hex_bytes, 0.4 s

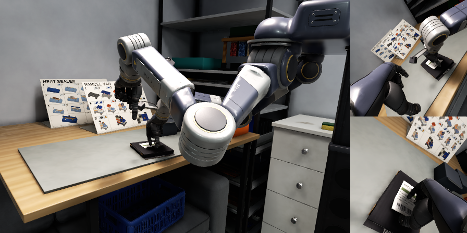R -80 319 967, 3 100 -8, -48 9 87, 30, tips 15 14 124, 15 73 125, 7 44 74, -10 40 66, -22 39 59. L -132 142 764, -5 99 16, 29 17 -94, 50, tips 15 -2 124, 15 -91 125, 6 -43 74, -10 -40 66, -21 -39 59. Base. Camera 363, 1 20 98, 100 -4 0

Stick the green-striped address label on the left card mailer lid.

7FF7B080E7CD7FC7FA9E68017EE7FF8008557F98008008008008008008008008008008008008008008007A7800800800800800800800800800800800800800800800800800800
